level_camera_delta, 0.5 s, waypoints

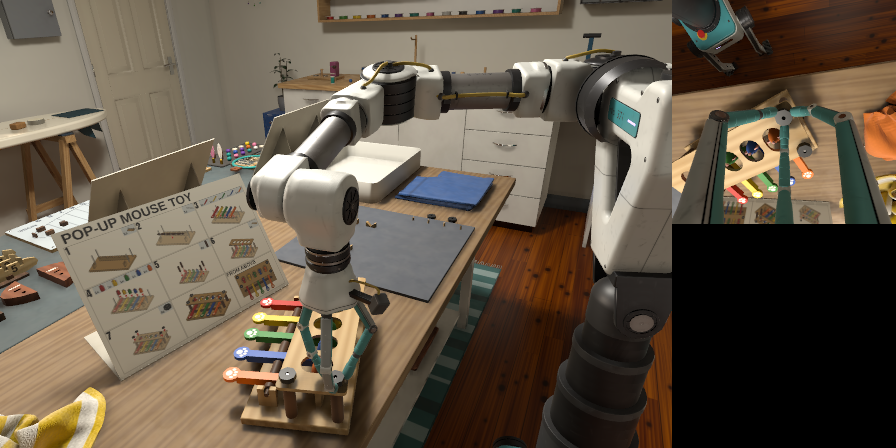R -23 503 503, 0 100 0, -93 0 -37, 22, tips 0 -18 198, 15 8 199, -15 9 199. Base. Camera 612, -2 44 90, 100 4 0

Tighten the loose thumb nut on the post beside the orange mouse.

R500500500500654500484t500512497i485492494m516488494 B500500500
